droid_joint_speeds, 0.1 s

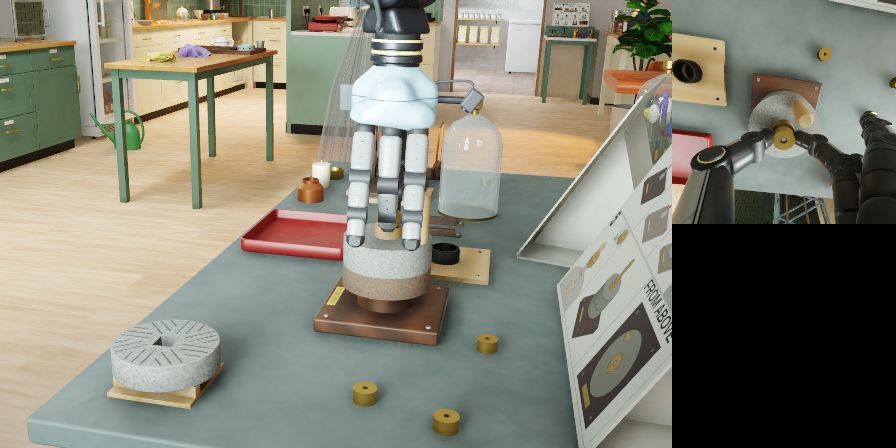R joints -24 60 -29 105 56 31 57, 691 17 939, 0 -1 -100, -17 -99 1, 22, tips 0 -24 174, 30 105 172, 0 21 177, -30 105 172. Torso joints 746. Camera 588 -851 1190, 4 95 -30, 100 -4 2

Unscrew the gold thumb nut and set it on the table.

[0.27, -0.12, 0.38, 0.01, -0.57, -0.25, -1.46, 0.95, 0.000, 0.000, 0.000, 0.000, 0.000, 0.000, 0.000, 0.000, 0.000, 0.000, 0.000, 0.000, 0.000]
